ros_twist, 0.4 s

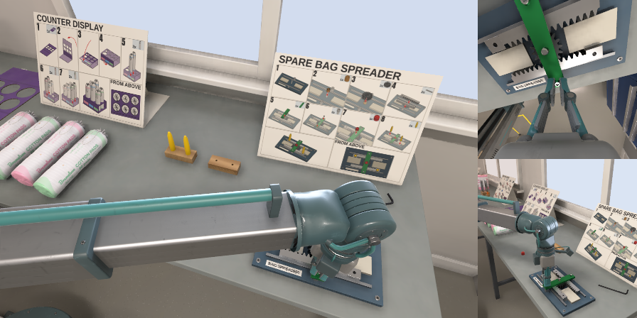R 413 -835 59, 0 0 -100, -28 -96 0, 8. Base. Camera 178 -721 617, 64 18 -75, 29 -96 2

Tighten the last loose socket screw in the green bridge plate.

twist: {linear: {x: 0.000, y: 0.000, z: 0.000}, angular: {x: 0.02, y: 0.00, z: 0.01}}
gripper: {position: 0.023}
cmd_vel: {linear: {x: 0.000, y: 0.000}, angular: {z: 0.000}}
